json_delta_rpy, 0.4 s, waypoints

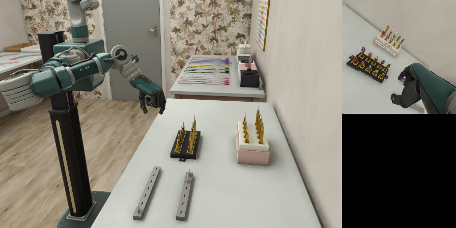R 449 -295 198, 3 1 -100, 100 -8 3, 28, tips 15 17 124, 15 76 125, 6 43 74, -10 40 66, -21 39 59. Base. Camera 685 -1215 579, -17 91 -39, 98 17 -2

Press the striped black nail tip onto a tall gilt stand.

{"done": true}
